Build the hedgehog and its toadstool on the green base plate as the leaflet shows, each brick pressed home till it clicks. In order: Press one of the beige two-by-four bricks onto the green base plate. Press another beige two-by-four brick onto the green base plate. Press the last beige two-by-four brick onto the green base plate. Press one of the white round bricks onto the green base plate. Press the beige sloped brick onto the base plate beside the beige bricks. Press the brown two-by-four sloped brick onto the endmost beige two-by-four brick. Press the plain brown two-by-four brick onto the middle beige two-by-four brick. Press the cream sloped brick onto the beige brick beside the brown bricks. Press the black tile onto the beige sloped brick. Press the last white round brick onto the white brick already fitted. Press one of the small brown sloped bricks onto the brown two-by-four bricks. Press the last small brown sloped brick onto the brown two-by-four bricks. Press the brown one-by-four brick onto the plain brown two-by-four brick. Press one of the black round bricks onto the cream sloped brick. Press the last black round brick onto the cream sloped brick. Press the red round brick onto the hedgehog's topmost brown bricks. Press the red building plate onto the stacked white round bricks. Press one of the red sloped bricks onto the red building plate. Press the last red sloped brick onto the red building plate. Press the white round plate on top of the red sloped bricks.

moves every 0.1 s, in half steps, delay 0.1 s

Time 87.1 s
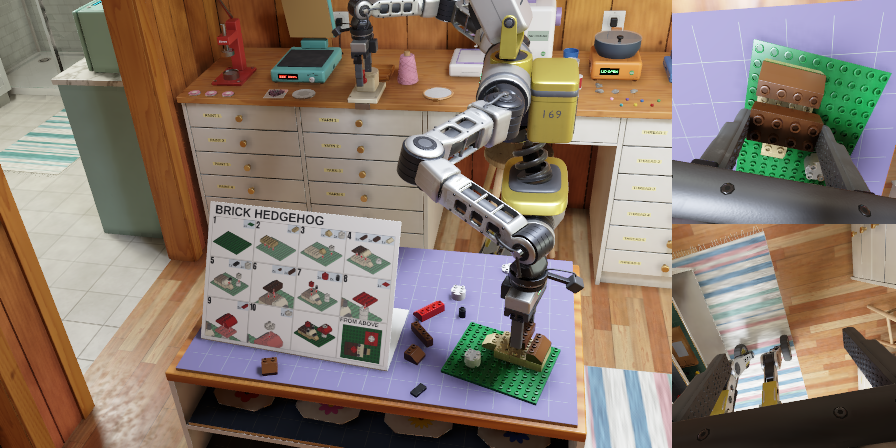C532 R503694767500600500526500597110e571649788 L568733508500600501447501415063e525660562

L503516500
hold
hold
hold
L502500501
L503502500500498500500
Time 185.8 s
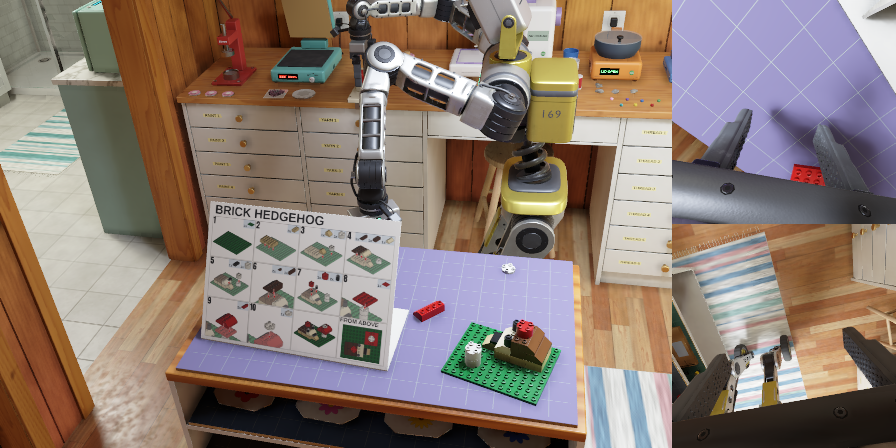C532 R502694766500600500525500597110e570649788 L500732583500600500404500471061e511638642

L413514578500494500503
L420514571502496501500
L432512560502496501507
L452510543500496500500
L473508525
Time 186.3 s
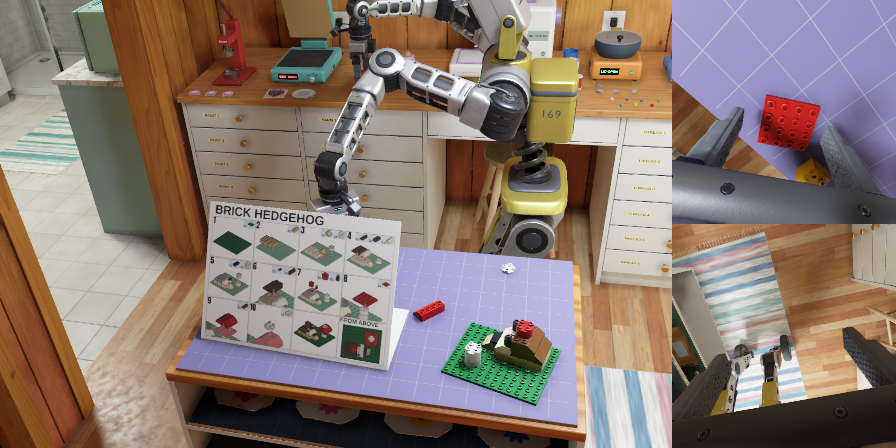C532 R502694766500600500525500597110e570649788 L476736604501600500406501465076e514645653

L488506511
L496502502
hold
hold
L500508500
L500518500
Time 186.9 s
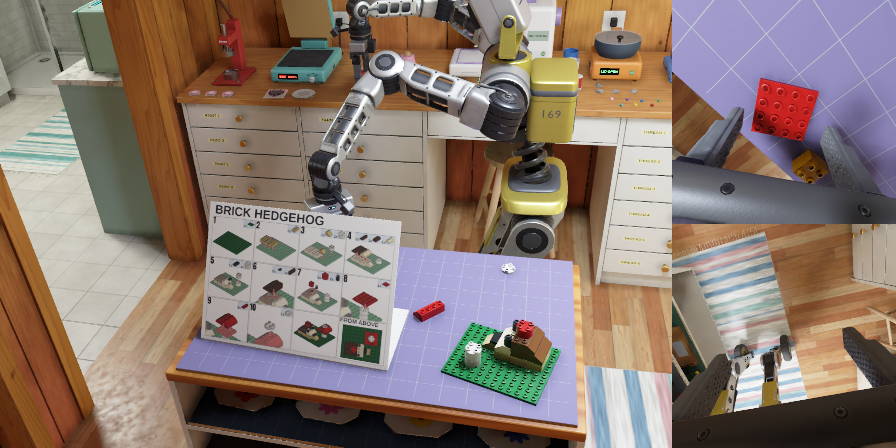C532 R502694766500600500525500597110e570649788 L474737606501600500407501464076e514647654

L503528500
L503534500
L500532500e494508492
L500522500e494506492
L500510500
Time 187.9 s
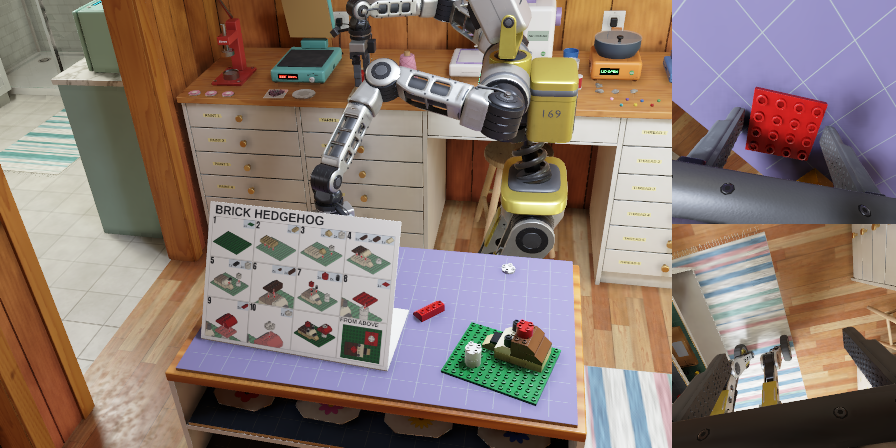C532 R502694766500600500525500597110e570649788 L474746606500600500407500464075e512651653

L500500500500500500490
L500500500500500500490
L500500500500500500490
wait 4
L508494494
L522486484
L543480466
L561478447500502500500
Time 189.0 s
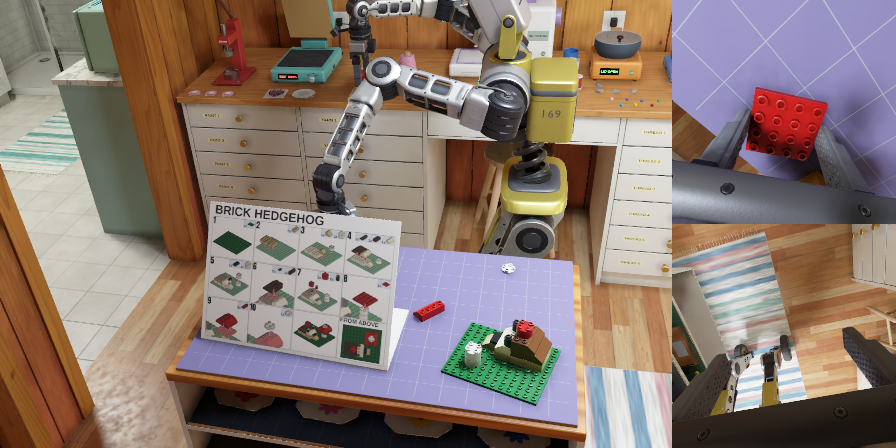C532 R502694766500600500525500597110e570649788 L476745605500600501407500464063e513650652

L579478433
L590478427500502500500
L592480424498506499500
L589480421498510499500e485474442
L586480419500518500500e484474427
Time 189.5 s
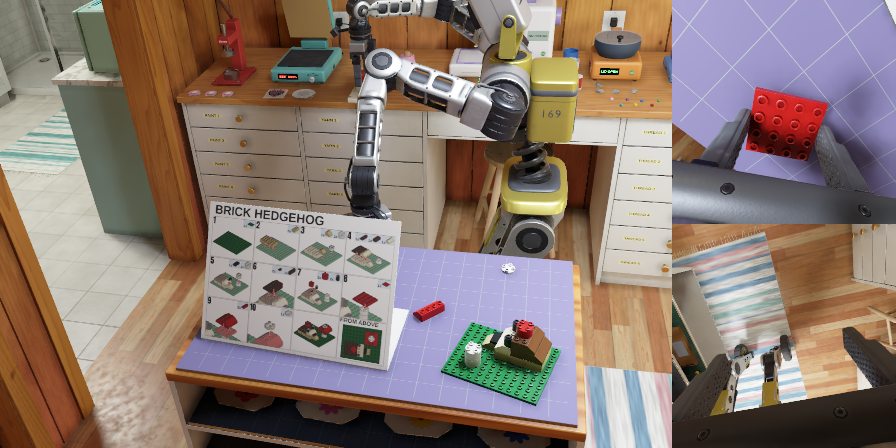C532 R502694766500600500525500597110e570649788 L498739587500600500406500467063e511642644

L585480417500524500500e484480420
L582480415498534499500e488486410
L579482409498542499500
L574482405498550499500
L568482403498558499500
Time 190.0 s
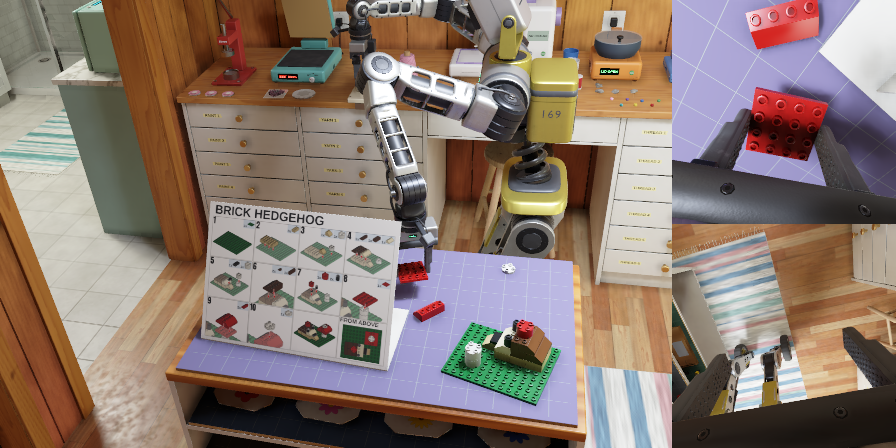C532 R502694766500600500525500597110e570649788 L519734566500600500401500489063e507637621

L561484399500556500500
L555488394500550500500
L544490388499540502500
L536492385497532500500
L527496383498522499500
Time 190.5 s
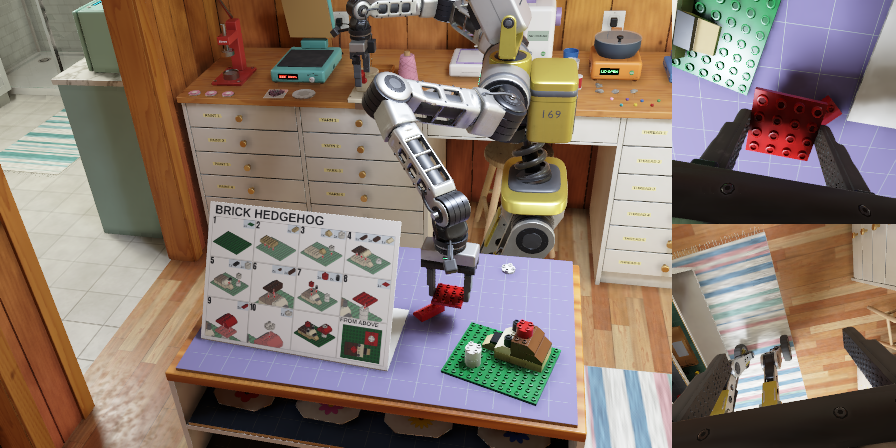C532 R502694766500600500525500597110e570649788 L536729538500600501407500536063e511638591

L520500385500514500500
L514506398499510502500
L510514418497508500500
L504520453
L500522482
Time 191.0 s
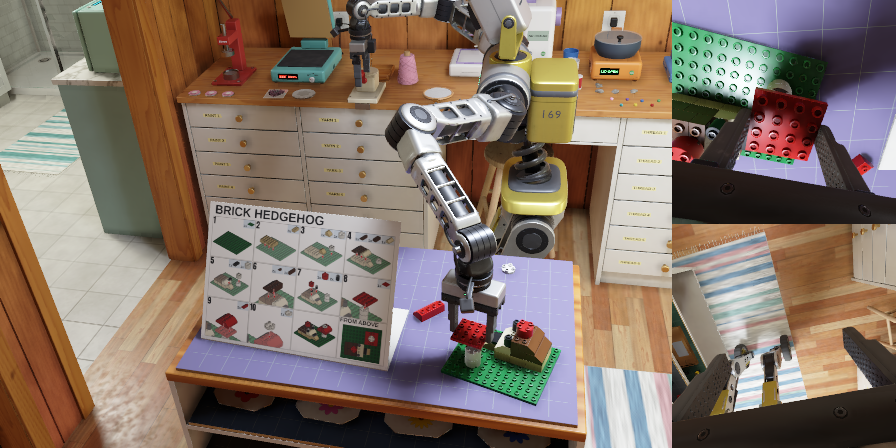C532 R502694766500600500525500597110e570649788 L543730508500600501414500552063e521647569

L497514497
hold
L499500502
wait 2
L500502500
L500504500
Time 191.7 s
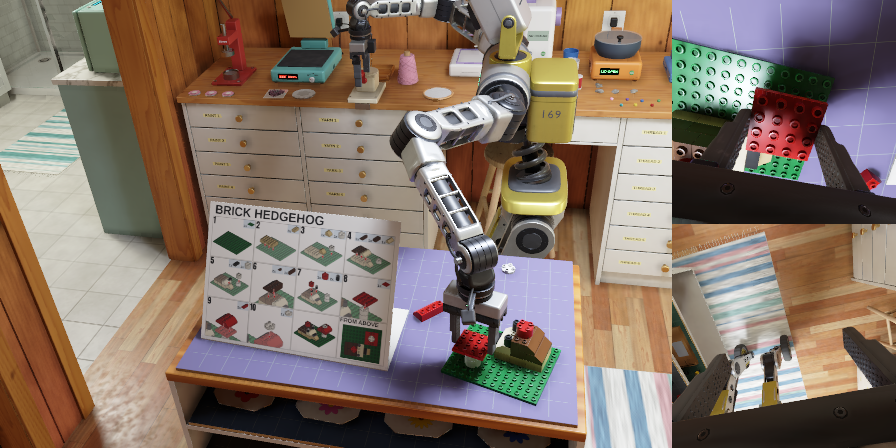C532 R502694766500600500525500597110e570649788 L543733504500600500415500553063e523649567

L500504500
L500504500
L500504500
L500504500
L500508500
L500514500
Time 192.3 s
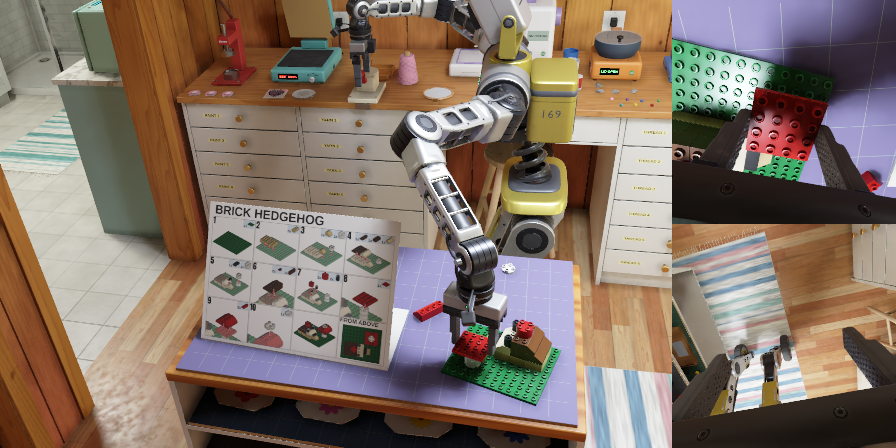C532 R502694766500600500525500597110e570649788 L543734504500600500415500552063e523649566

L500518500
L500518500
L500516500
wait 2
L500510500
L500504500502500501510
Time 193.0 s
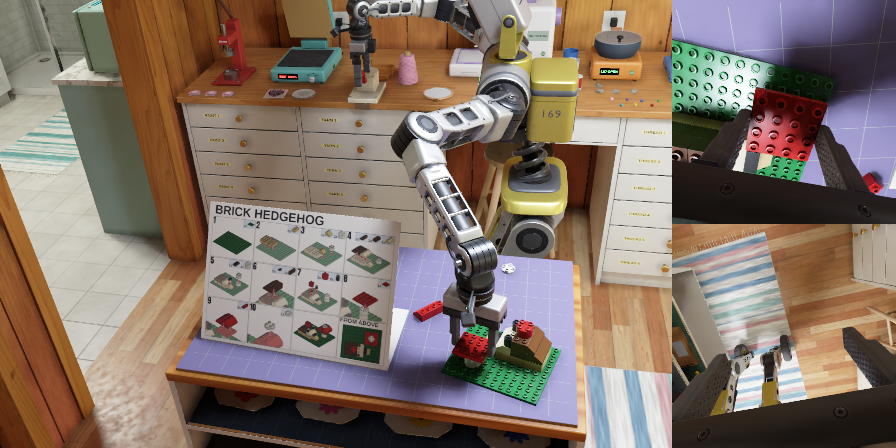C532 R502694767500600500525500597110e570649788 L543735504500600499415500552063e523650566

L500502500502500501508
hold
hold
hold
hold
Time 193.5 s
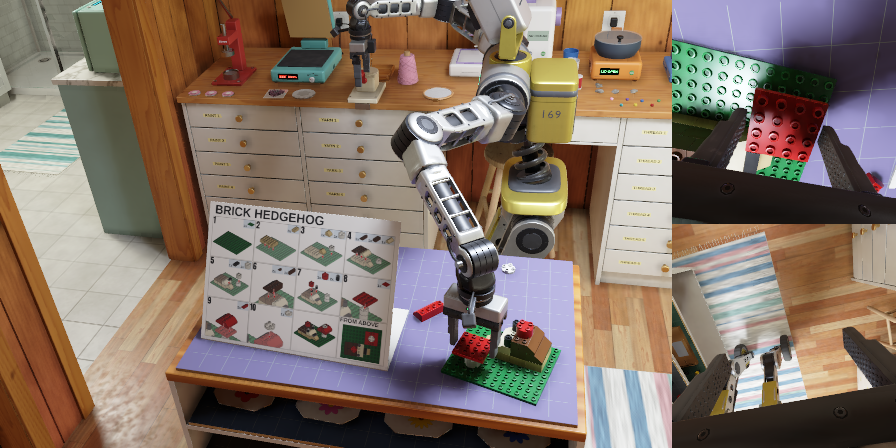C532 R502694766500600500525500597110e570649788 L543735504500600500415500552071e523649566

L500486500
L498474506
L489466531496502502500
L481464558493502505500
L475474587493502505500
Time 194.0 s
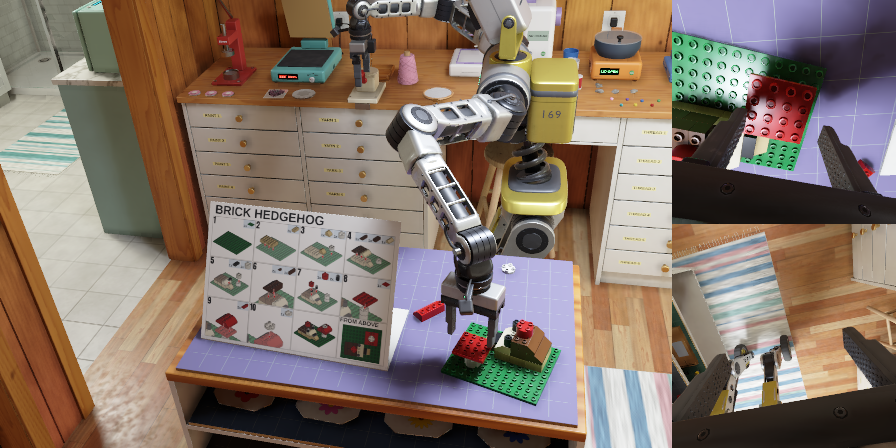C532 R502694766500600500525500597110e570649788 L542730507499600499415500553071e521646570

L476490607493502505503
L478500616495502503500
L480504618496502502500
L478508616496500502500
L475510614497500503500
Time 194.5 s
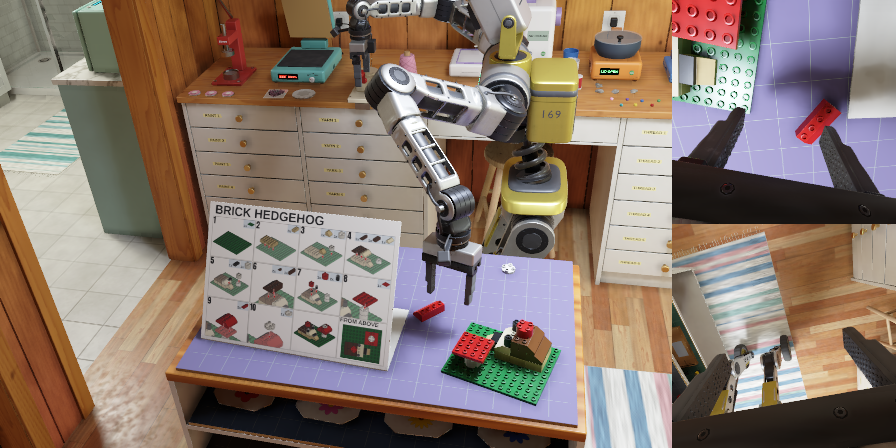C532 R502694766500600500525500597110e570649788 L535727538495599491416500555074e512633594

L461510609497502503500
L443508602497504503500
L427508590499506502500
L415510580499506502500
L404510568497506503500
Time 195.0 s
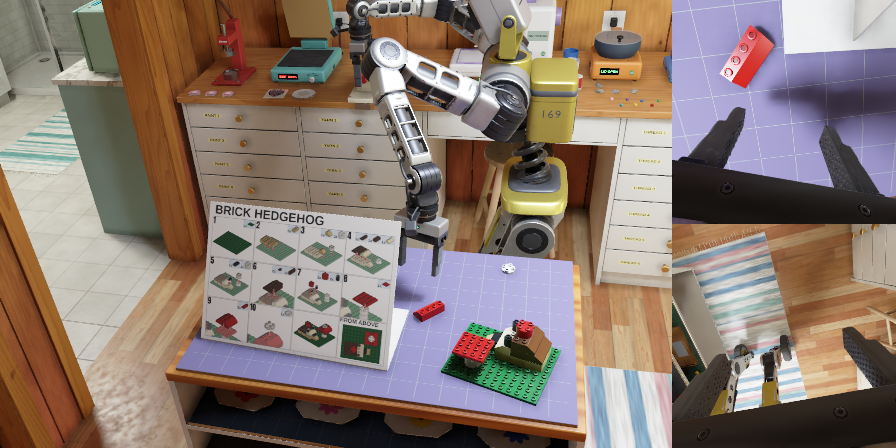C532 R502694766500600500525500597110e570649788 L520730566492599488418500557074e511629623

L397508561497506503500e514510573
L392506552499506502500
L390506545500508503500
L388506541500508503500
L386506536499508502500
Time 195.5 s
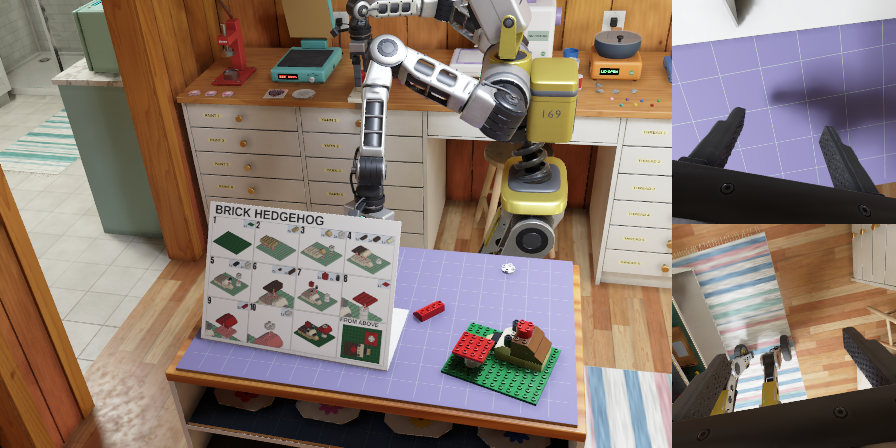C532 R502694766500600500525500597110e570649788 L491732581489599487422500563074e513634642

L385506532499508502500
L383506531499508502500
L384506529500506503500
L384506529499506504500
L383508528497508503500
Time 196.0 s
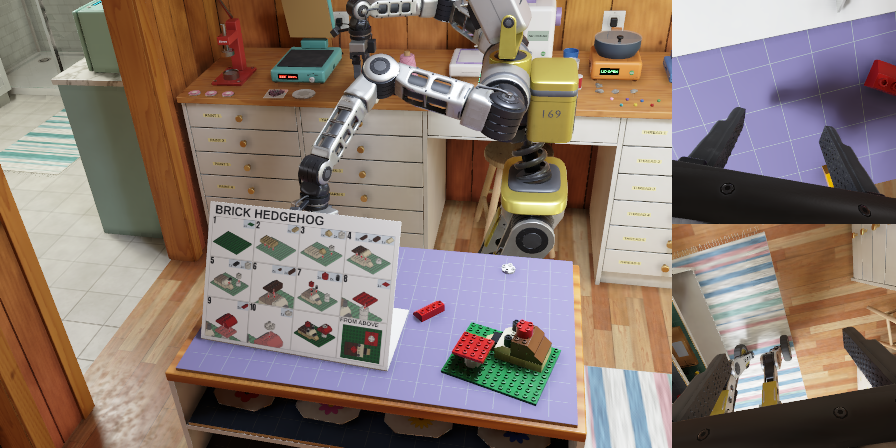C532 R502694766500600500525500597110e570649788 L459734590488598487427500568074e510646645

L386508528499508502503
L395510526500508503500
L409510522499506504500
L437508514
L464508508500502503500
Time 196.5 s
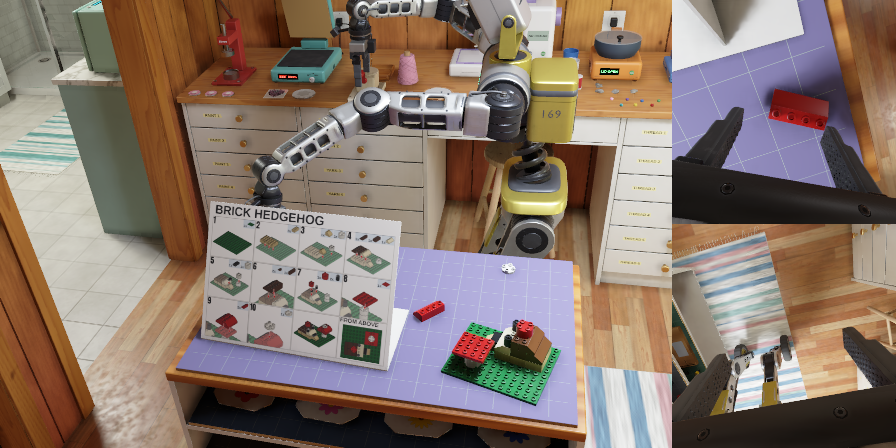C532 R502694766500600500525500597110e570649788 L433736597486598486431501573077e504662634

L483504501
hold
L498500499
hold
hold
L501506498
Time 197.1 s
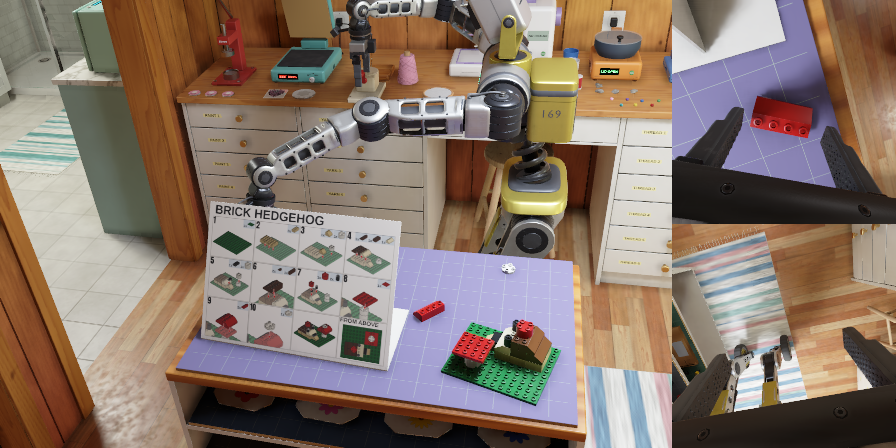C532 R502694766500600500525500597110e570649788 L428737598485598486432500573077e503666629

L500514500500502500500
L502524501
L500528500
L500524500
L500518500
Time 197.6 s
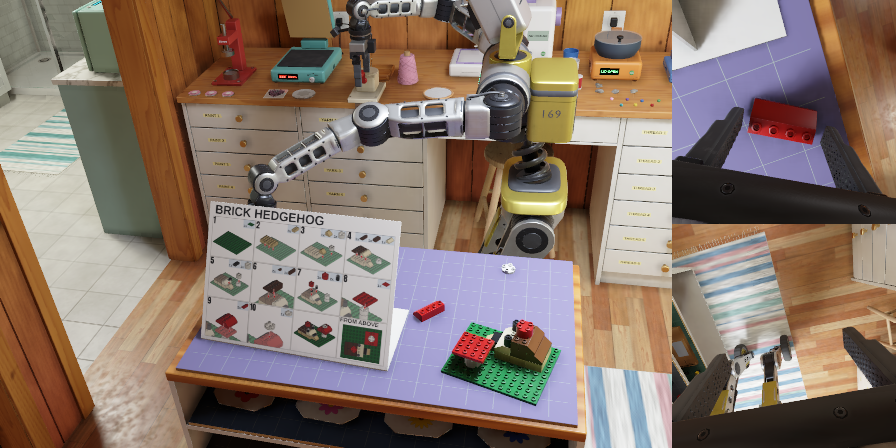C532 R502694766500600500525500597110e570649788 L428743598485598486433500574077e503668628

hold
L500502500
L500500500500500500460
L500500500500500500460
L501500498500500500460
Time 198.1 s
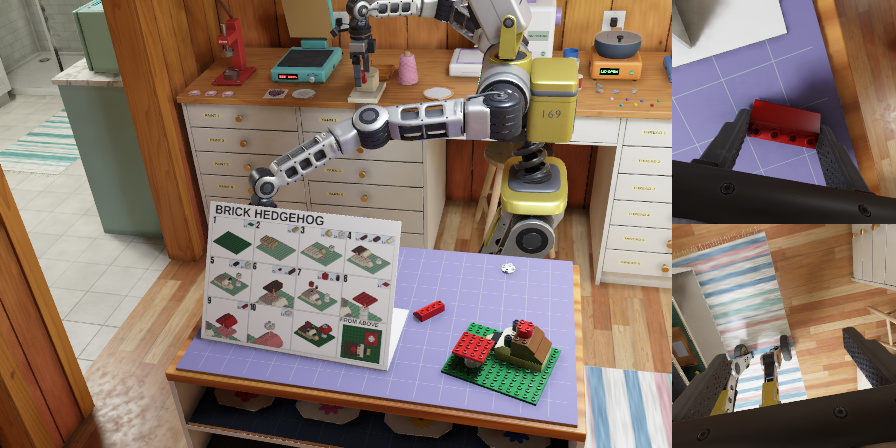C532 R502694766500600500525500597110e570649788 L428744598484598486433500574063e503670627

L501500498500500500490
L500500500500500500490
L499500502500500500490
hold
hold
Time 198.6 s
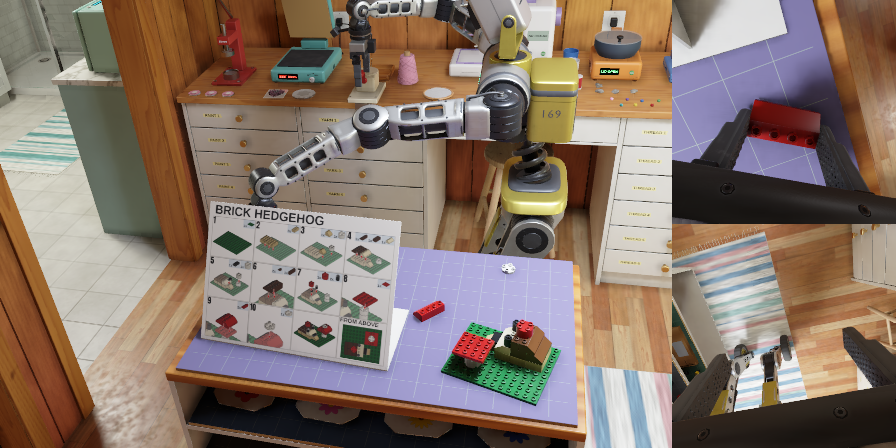C532 R502694766500600500525500597110e570649788 L428744598484598486433500574063e503670627

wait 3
L500488500
L505474497500498500500
L532470488500484500500
L565474477500468500500
L590478467500454500500e517444560
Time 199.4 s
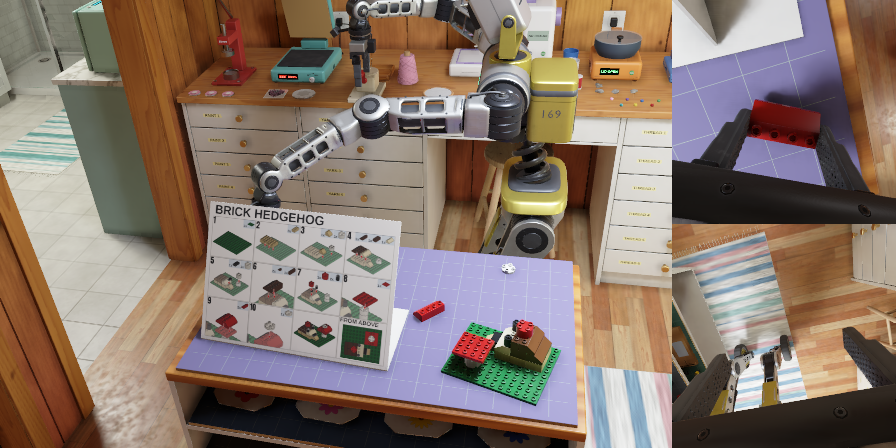C532 R502694766500600500525500597110e570649788 L431740596485598485429500570063e503665632

L606480460500446497500
L615482456500442497500
L614480454498442499500
L614480454498444499500
L614482454501446498500
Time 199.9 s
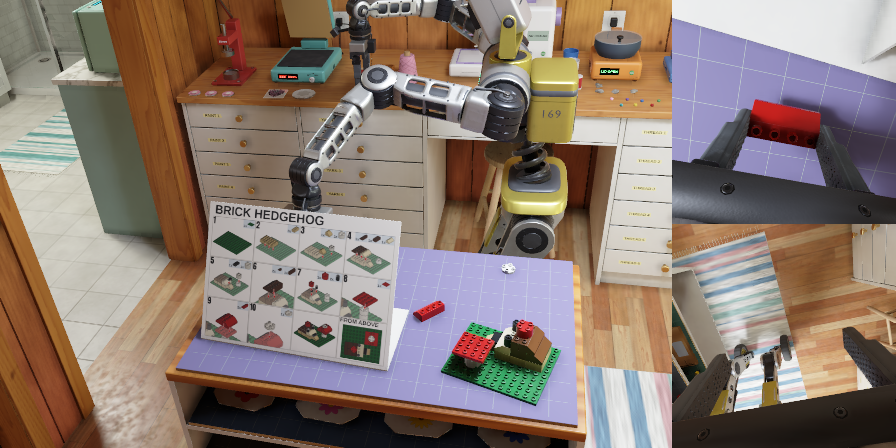C532 R502694766500600500525500597110e570649788 L463734585495598480403499523063e509653646

L613484452501452498500
L611482451501458498500e504470493
L610482450498464499500e502468483
L610484450498470499500
L608484446498478499500
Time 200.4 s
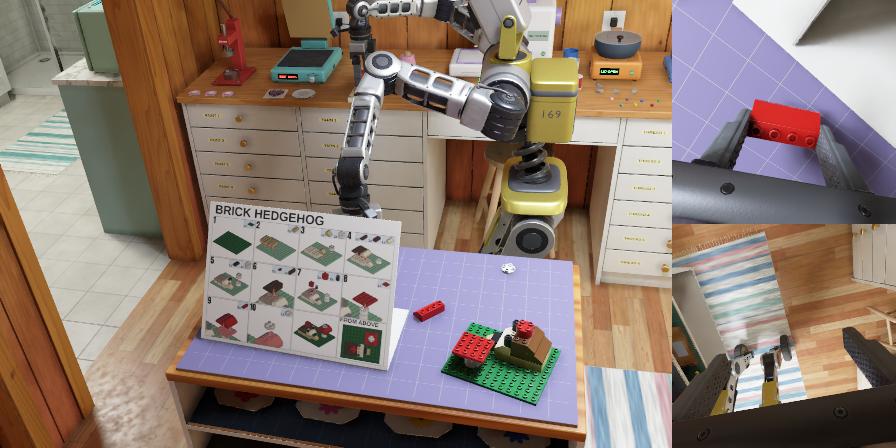C532 R502694766500600500525500597110e570649788 L494729571503598480401499483063e511644646

L607482444501484498500
L605482440501490498500
L602484437500494500500
L594486431498492499500
L588486423498488499500e495484403
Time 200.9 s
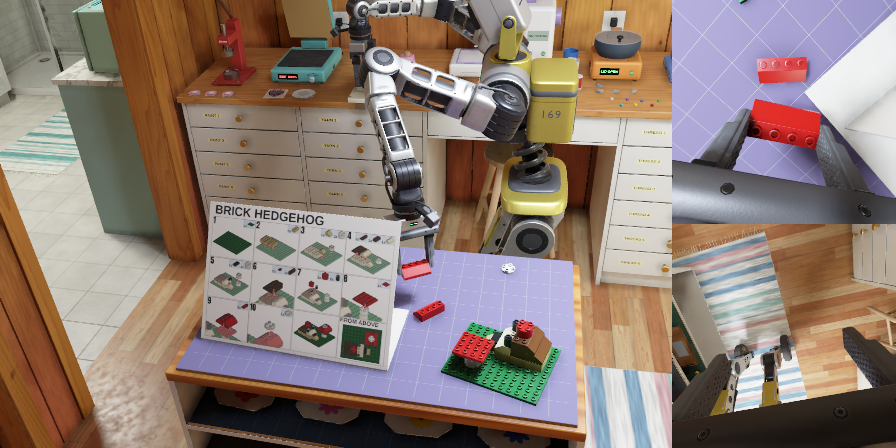C532 R502694766500600500525500597110e570649788 L523724555505598481404500471063e509637631

L579490412498480499500e498492392
L568494403500470500500e501510389
L555498394500460500500
L539500388498454499500
L526504385498448499500
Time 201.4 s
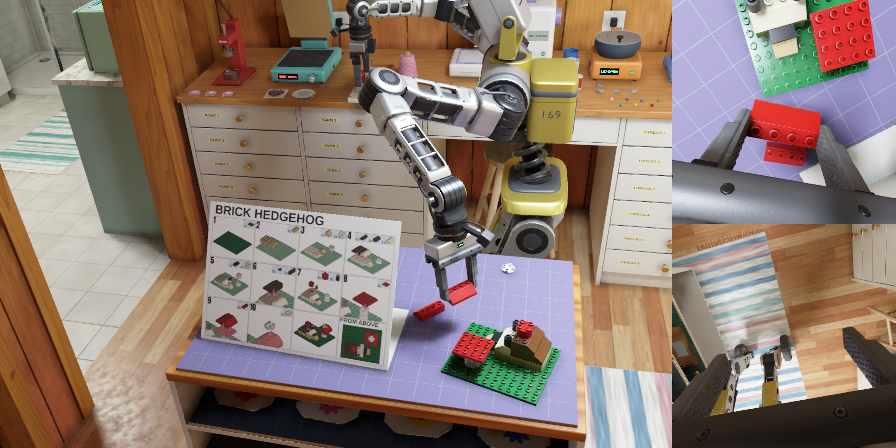C532 R502694766500600500525500597110e570649788 L542722529511598483416500446063e508638601

L519510387500446500500
L513518403500452500500
L509524423497462500500
L504528456497478500500
L500528484
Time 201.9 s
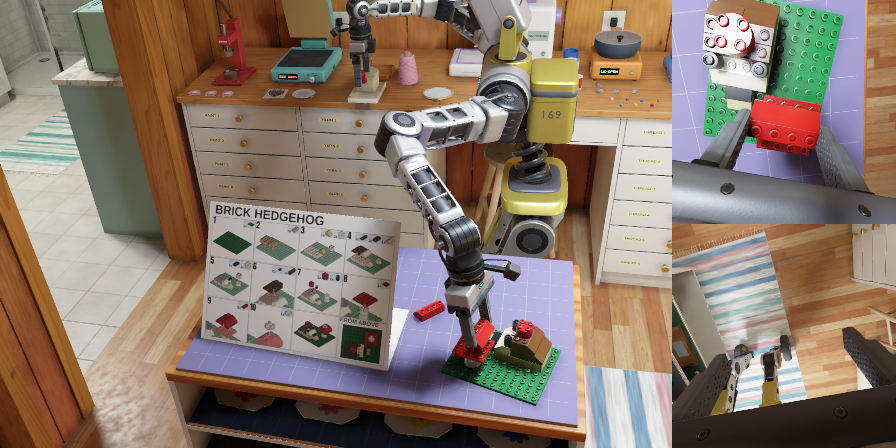C532 R502694766500600500525500597110e570649788 L546727503518598489446501416063e515652576

L497516497
L497506500
hold
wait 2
L499502502
hold
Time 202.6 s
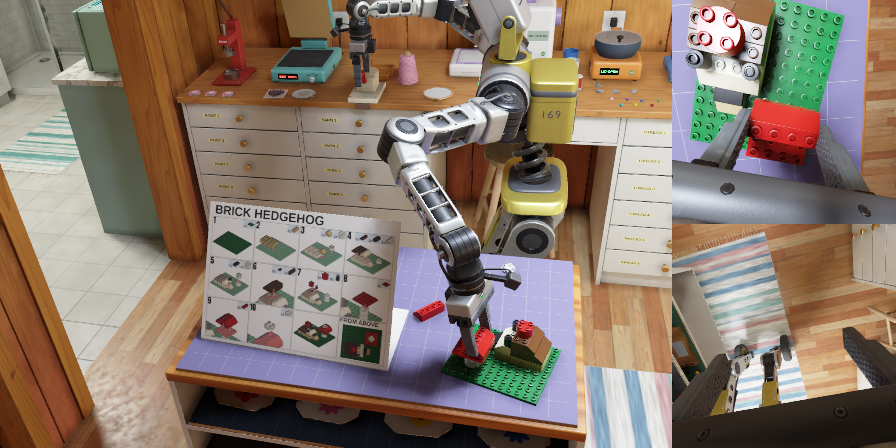C532 R502694766500600500525500597110e570649788 L546730502518598489447500415063e516655574

L500502500
L500502500
L500504500
L500504500
L500506500
L500512500
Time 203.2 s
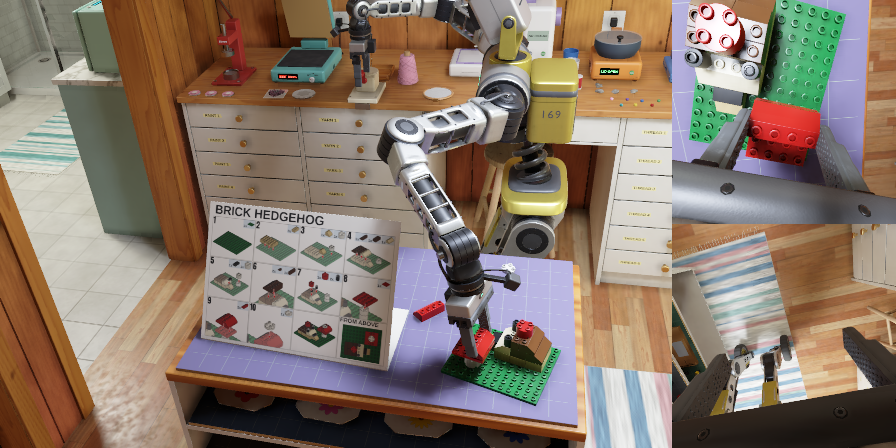C532 R502694766500600500525500597110e570649788 L546731502518598489447500415063e516655574

L500518500
L500524500
L500530500
hold
L500524500503498503500
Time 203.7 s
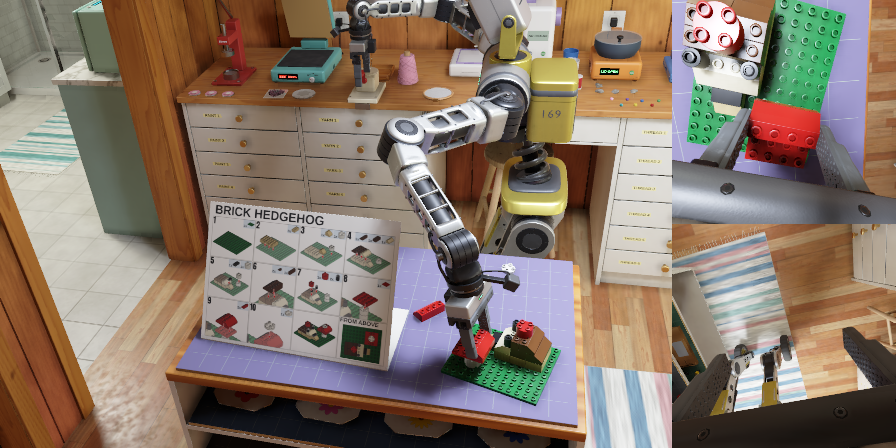C532 R502694767500600500525500597110e570649788 L546731502519598488447500415063e516656574

hold
hold
L500514500
L500504500502500501510
L500502500502500501508
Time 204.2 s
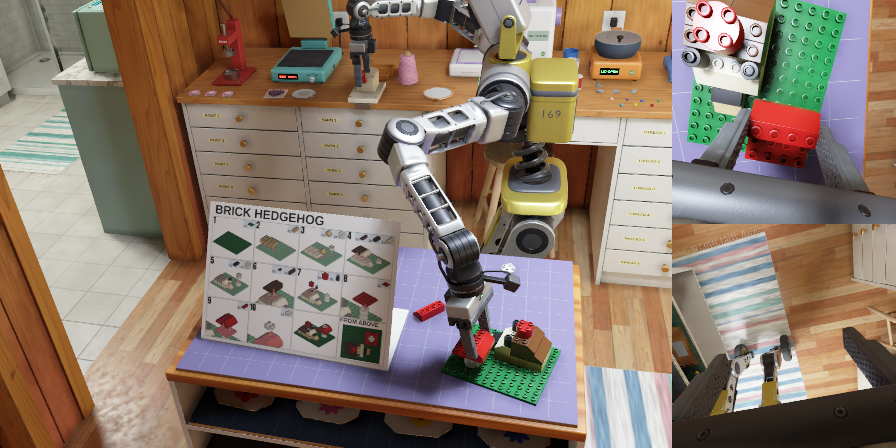C532 R502694767500600500525500597110e570649788 L546732502518598488447500415063e516655574

hold
hold
hold
hold
L500486500
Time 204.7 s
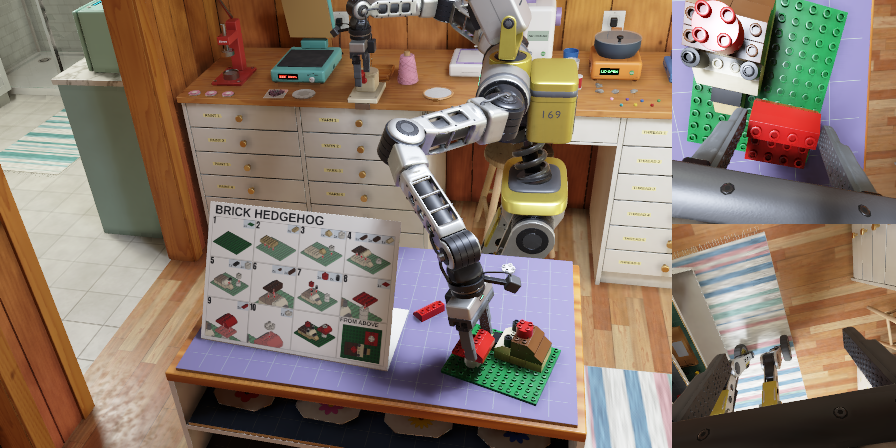C532 R502694766500600500525500597110e570649788 L546732502517598489447500415071e516655573

L496472505502500501500
L482462527506504511500
L471462554516512522500
L462476586525518532500
L457498611531524540504
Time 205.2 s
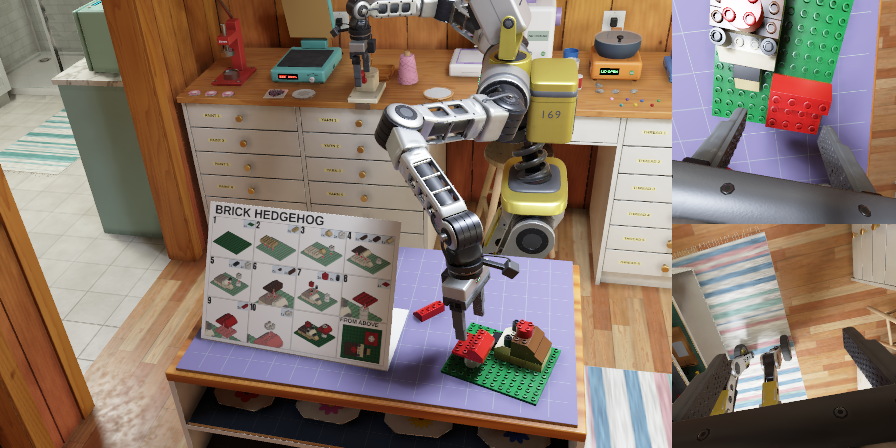C532 R502694766500600500525500597110e570649788 L541724511506600496442500418071e515648577

L453524618530530536500
L451542611526536528500
L456550594523536520500
L460550577518532513500
L474538551512522508500
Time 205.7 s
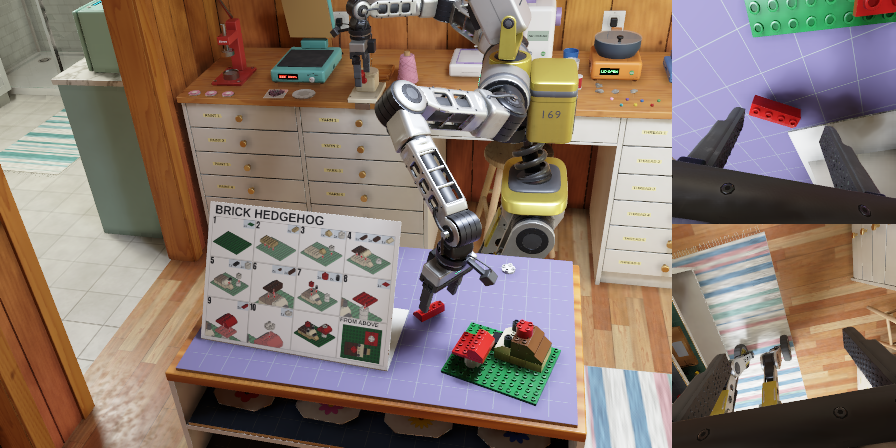C532 R502694766500600500525500597110e570649788 L529733539482595524420500440075e517638580

L486524528506512502500
L495514512502506501503
hold
hold
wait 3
L499506502
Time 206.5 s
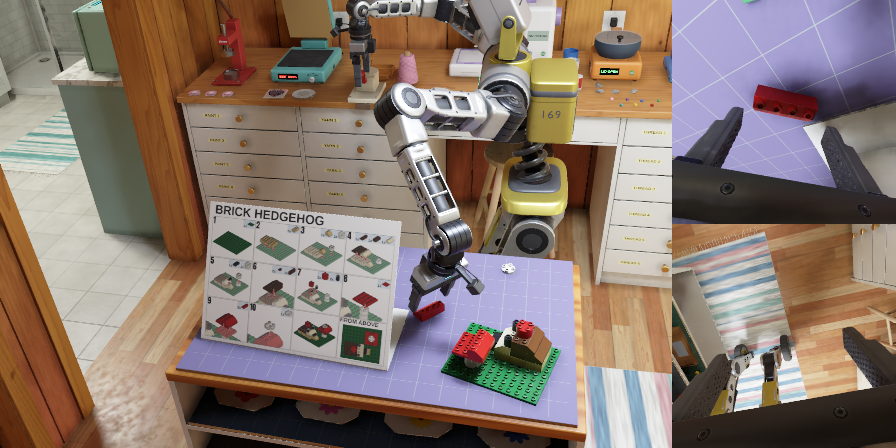C532 R502694766500600500525500597110e570649788 L526737545482594529415500447078e516639580

L500512503
L502522501
L502528501
L502524501
L500516500
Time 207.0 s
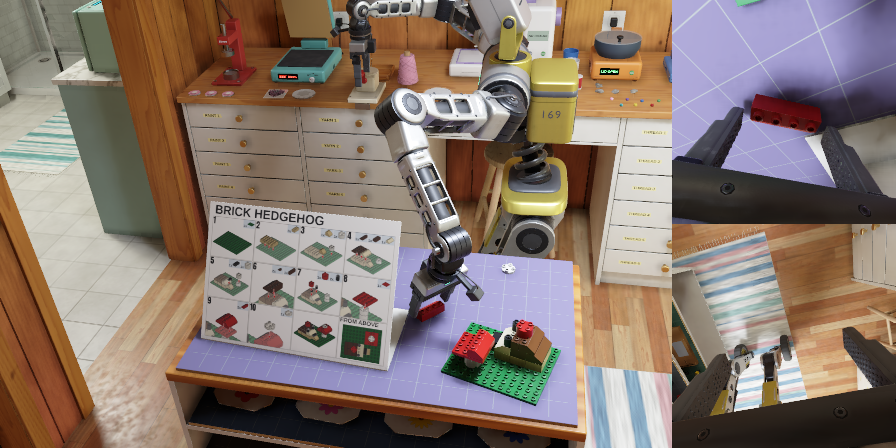C532 R502694766500600500525500597110e570649788 L526742546482594529415500447078e516641579

L500508500
hold
hold
L500500500500500500460
L500500500500500500460
L500500500500500500460
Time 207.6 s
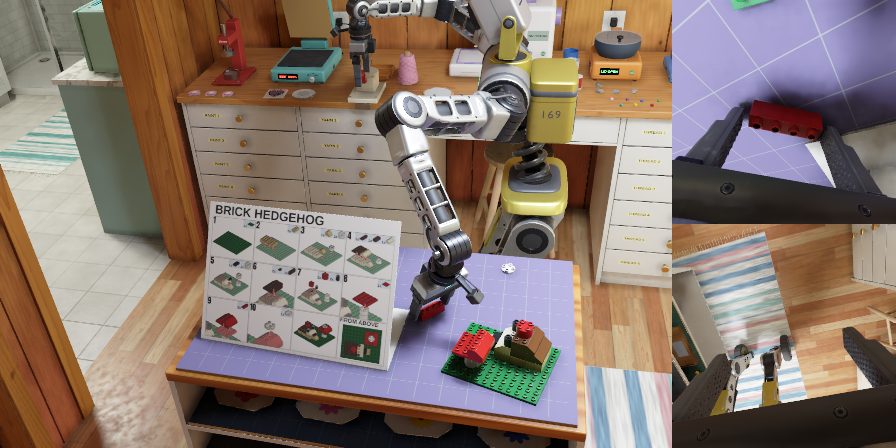C532 R502694766500600500525500597110e570649788 L526744546482594529415500447064e516642578

L500500500500500500490
L500500500500500500490
L500500500500500500490
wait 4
L500490497500498500500
L502478491500494500500
L509464474501488498500
L515452452503482500500
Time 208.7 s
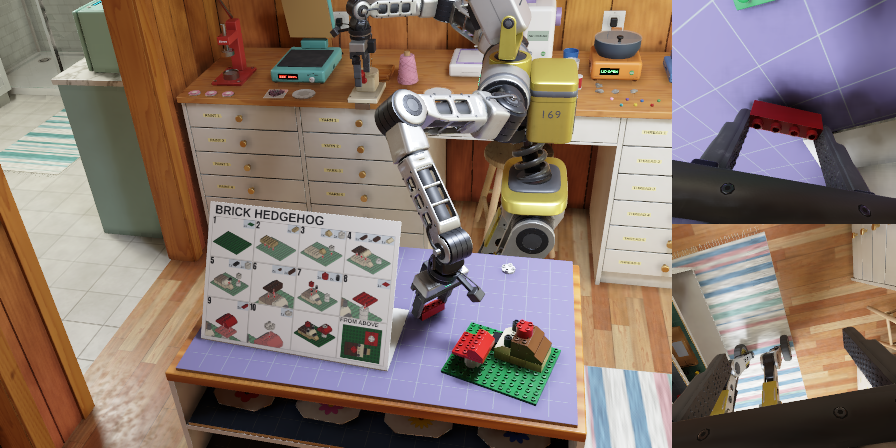C532 R502694766500600500525500597110e570649788 L526742545481594528416500445063e516641578

L522448429502476501500
L529448414500472500500
L530450407500472500500
L529450409500472500500
L528456413500474500500
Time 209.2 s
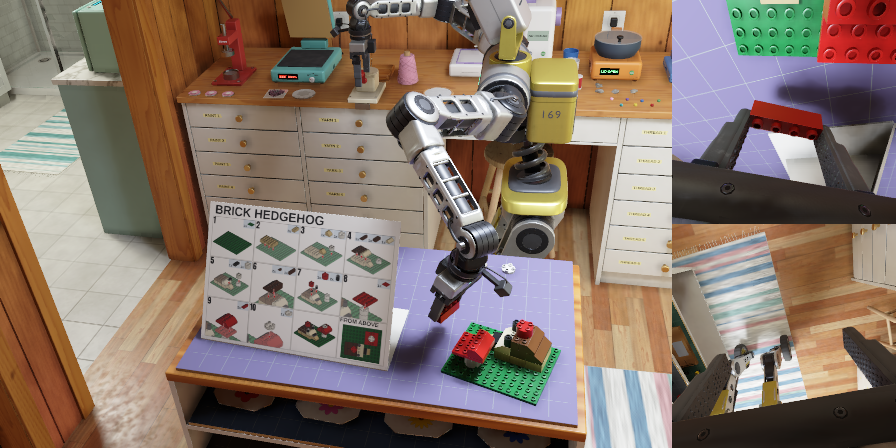C532 R502694766500600500525500597110e570649788 L533728525475594524431501428063e523641570

L526466422499476502500
L519492442497480500500
L510518464498486499500
L504532483500494500500
L502534494
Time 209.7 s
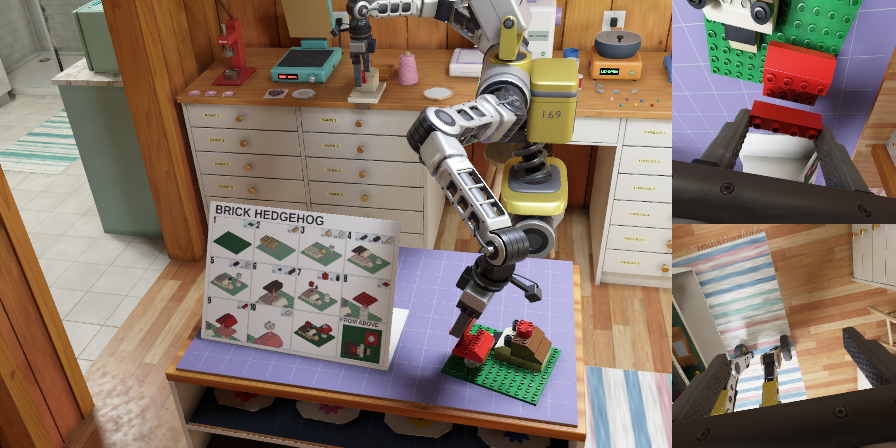C532 R502694766500600500525500597110e570649788 L538722508471594519446501416063e531645560

L503530500
L503524500
L503514500
hold
hold
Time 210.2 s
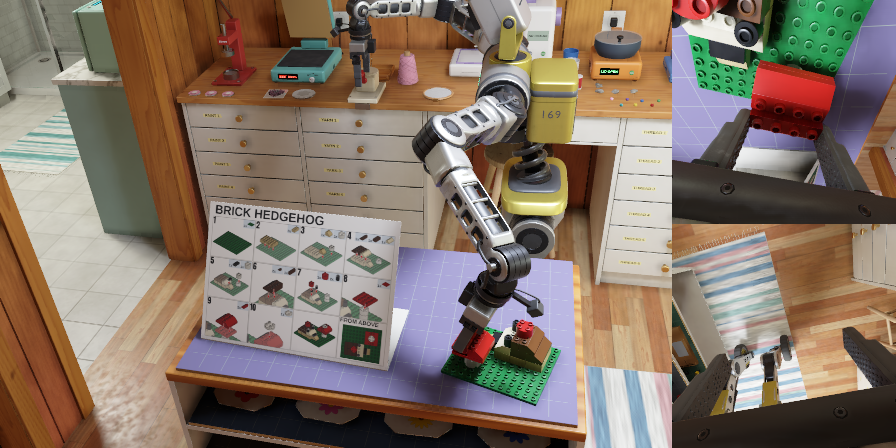C532 R502694766500600500525500597110e570649788 L539730506471594519447501415063e533648558

hold
L500500500
L502502501
hold
L500502500
L500502500
L500504500
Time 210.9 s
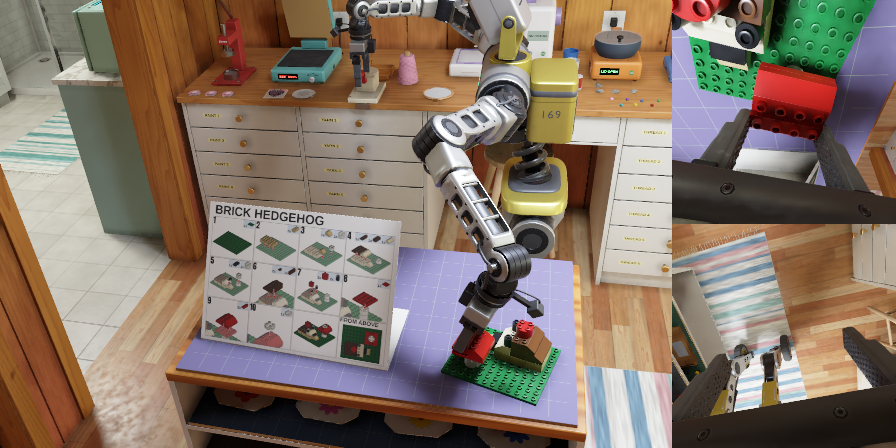C532 R502694766500600500525500597110e570649788 L539730506471594519447500415063e533648558

L500504500
L500506500
L500512500
L500518500
L500524500
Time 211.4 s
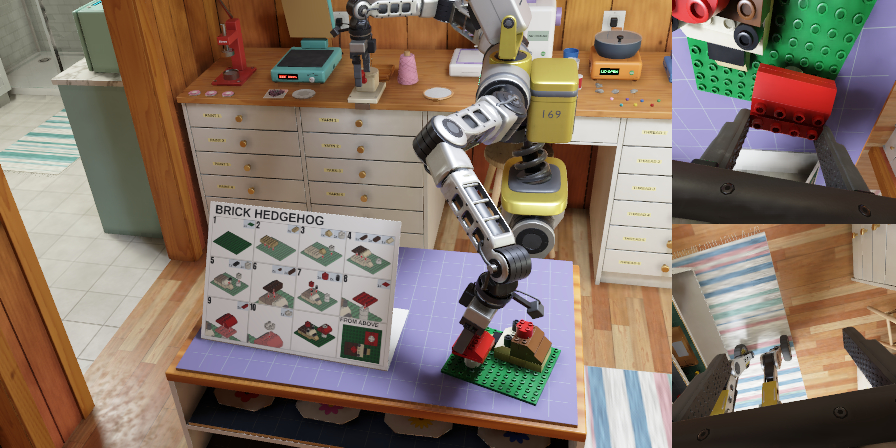C532 R502694767500600500525500597110e570649788 L539730506470594518447500415063e533648557

L500528500
L500526500
hold
hold
L500514500
L500504500500500497510
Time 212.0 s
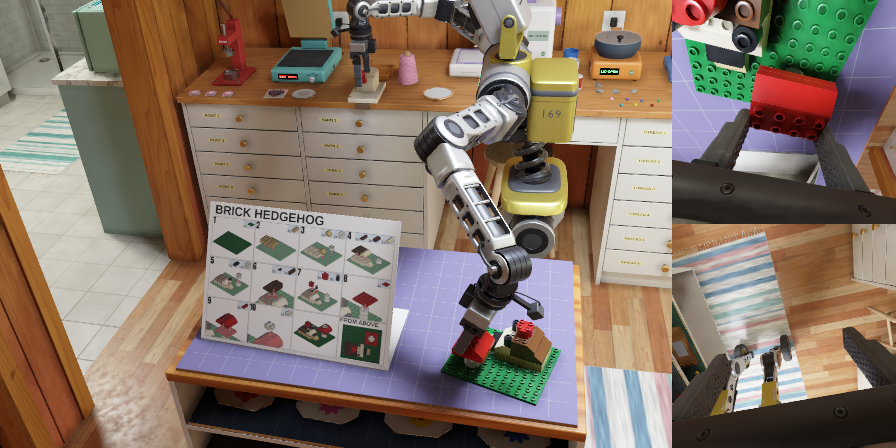C532 R502694767500600500525500597110e570649788 L539731506470594518447500415063e534649557

L500502500500500497508
hold
hold
hold
hold
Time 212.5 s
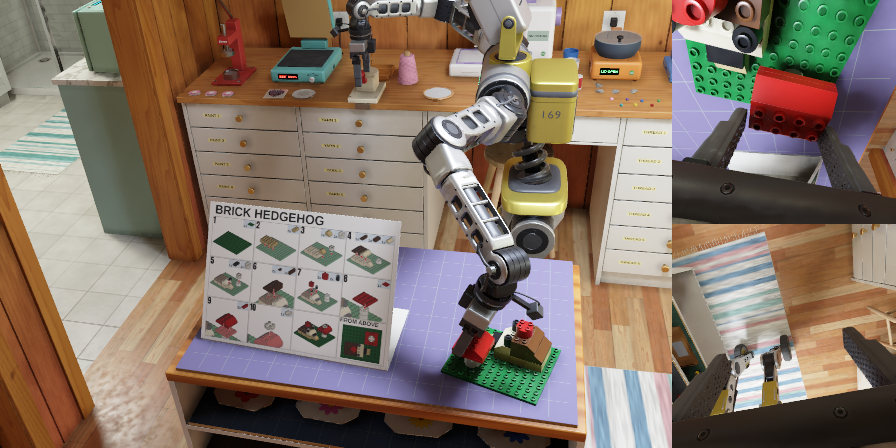C532 R502694766500600500525500597110e570649788 L540731506471594518447500415071e533649557

L500488500
L500472500
L500452500
L500438500
L498446499
